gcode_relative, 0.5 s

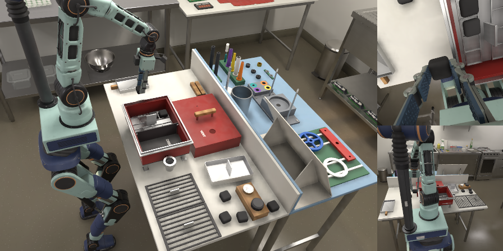R 344 94 993, -16 3 -99, -1 -100 -3, 39. Base. Camera 54 -1099 1940, 30 65 -70, 93 -37 6

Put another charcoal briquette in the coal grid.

G91 G1 X-52.8 Y-84.4 Z-27.7 A0.5 B0.2 C0.3 S29.0
